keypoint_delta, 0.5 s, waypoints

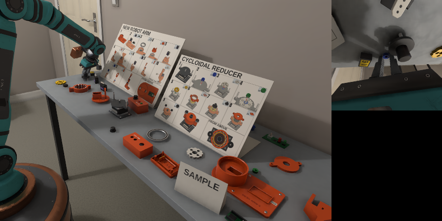R -486 493 1416, -45 87 22, -43 0 -90, 17. Camera 508, 2 45 89, 100 -5 0

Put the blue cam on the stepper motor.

R498441460532498525533498568
